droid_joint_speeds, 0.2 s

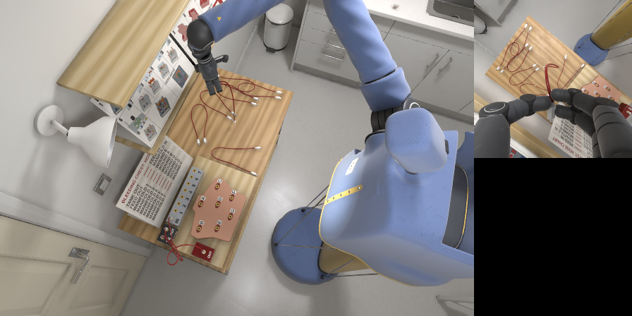R joints 127 31 -125 98 -80 32 23, 763 -245 1354, -12 -8 -99, -57 82 0, 1, tips 0 -14 158, 15 6 159, -15 13 161. Torso joints 916. Base. Camera 389 439 2438, 14 -35 -93, -93 -37 0

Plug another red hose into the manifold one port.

[0.00, 0.00, 0.00, 0.00, 0.00, 0.00, 0.00, 1.00, 0.000, 0.000, 0.000, 0.000, 0.000, 0.000, 0.000, 0.000, 0.000, 0.000, 0.000, 0.000, 0.00]
